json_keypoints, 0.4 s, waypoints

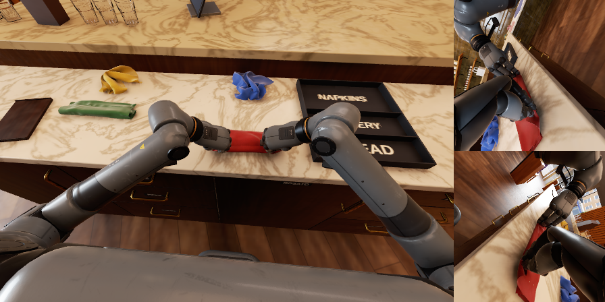R 467 -110 31, 38 -1 -92, -4 100 -2, 0, tips 16 39 124, 24 51 125, 6 50 125, -13 47 121. L 455 61 29, 39 2 -92, -2 100 1, 0, tips 13 -44 124, 24 -51 125, 6 -51 127, -13 -48 121. Base. Head 5 56. Camera 121 6 510, 56 5 -83, 8 -100 0
{"right": {"points": [421.4, -109.2, 142.3, 467.4, -120.0, 31.6, 466.7, -100.0, 31.1], "thumb": [15.6, 38.9, 124.3], "index": [23.8, 50.9, 125.0], "middle": [5.6, 49.5, 124.9], "ring": [-12.6, 47.4, 120.9]}, "left": {"points": [408.0, 58.8, 139.1, 455.0, 70.7, 28.8, 455.4, 50.7, 28.7], "thumb": [12.8, -44.0, 123.5], "index": [23.8, -51.5, 125.2], "middle": [5.6, -51.0, 126.5], "ring": [-12.6, -48.0, 121.3]}, "base": [0.0, 0.0, 0.000], "head": [0.083, 0.974]}

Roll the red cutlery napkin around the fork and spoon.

{"right": {"points": [405.4, -110.3, 136.6, 455.4, -121.0, 27.6, 454.8, -101.0, 27.1], "thumb": [21.2, 70.6, 109.8], "index": [21.8, 31.4, 116.2], "middle": [5.6, 39.6, 119.4], "ring": [-13.0, 47.2, 120.9]}, "left": {"points": [393.8, 57.6, 133.1, 445.0, 69.9, 24.8, 445.5, 49.9, 24.6], "thumb": [20.6, -73.7, 109.4], "index": [21.9, -32.1, 117.4], "middle": [5.6, -38.8, 119.8], "ring": [-12.2, -48.0, 121.3]}, "base": [-0.9, 0.0, 0.000]}
